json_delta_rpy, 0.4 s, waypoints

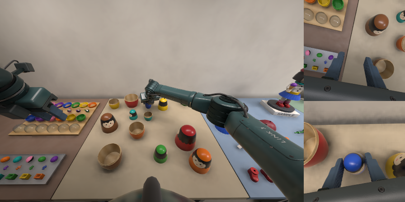R 673 26 846, 56 14 -81, 25 -97 0, 44. L 356 319 1020, 33 0 -94, 1 -100 0, 41. Base. Head 0 36. Camera 116 0 1257, 81 0 -59, 0 -100 0

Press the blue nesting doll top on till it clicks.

{"right": {"position": {"x": -46.6, "y": -3.2, "z": 46.3}, "rotation": {"roll": 0.2, "pitch": 0.2, "yaw": -7.4}, "grip": 0.28}, "left": {"position": {"x": 0.3, "y": 0.0, "z": 0.4}}, "base": {"forward": 0.2, "left": 0.0, "turn_left": 0.0}}
